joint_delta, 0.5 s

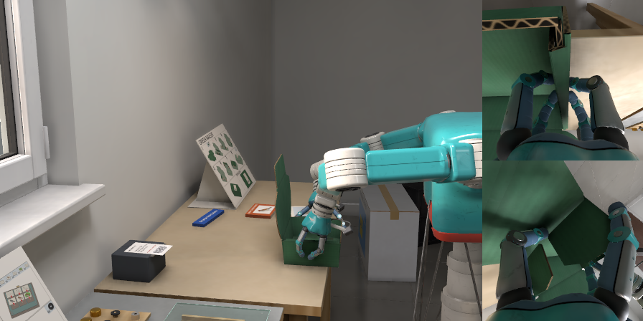R joints 57 51 -64 101 97 -49 -42, 450 -95 788, 0 67 -75, 1 75 67, 91, tips 0 -37 123, 82 0 118, 0 68 123, -92 0 112. L joints 86 44 -94 110 64 -69 46, 461 130 786, 30 1 -95, -67 71 -20, 17, tips 0 16 121, 23 0 121, 0 -15 121, -17 0 121. Torso joints 367. Base. Camera 280 1746 1410, 22 -95 -21, -98 -22 -1

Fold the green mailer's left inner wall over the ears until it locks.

R499497500498499502499503t500496500i497500502m500500500r503500502 L499495499496498502500485t500496499i499500499m500504498r505503498 B500500500
